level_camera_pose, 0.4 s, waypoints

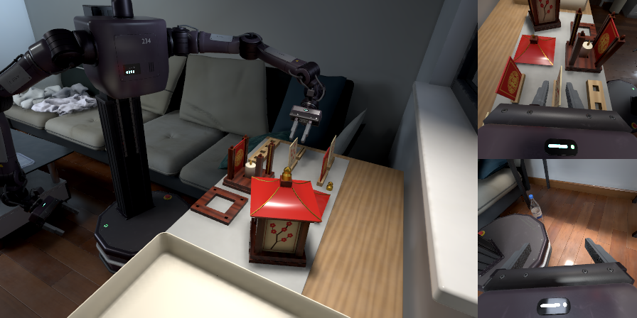R -639 815 859, 82 57 0, 0 0 -100, 110. L 243 444 955, -34 67 -66, -89 0 46, 34. Base. Camera 1338, 3 50 87, 100 -5 0
R340704465582557500500500400110 L561611489466567434411500546034 B500500500

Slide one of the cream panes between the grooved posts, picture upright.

L558616484466567434411500546034
